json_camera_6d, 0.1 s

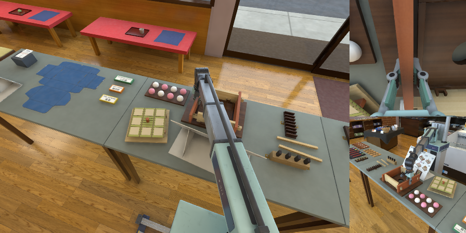R 147 -97 1115, 0 60 80, 94 28 -21, 15. Base. Camera 886, 0 -61 -79
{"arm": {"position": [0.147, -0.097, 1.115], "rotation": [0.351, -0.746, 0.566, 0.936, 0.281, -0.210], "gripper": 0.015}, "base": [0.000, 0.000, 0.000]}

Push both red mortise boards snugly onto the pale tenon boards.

{"arm": {"position": [0.145, -0.099, 1.115], "rotation": [0.345, -0.746, 0.570, 0.939, 0.275, -0.208], "gripper": 0.000}, "base": [0.000, 0.000, 0.000]}
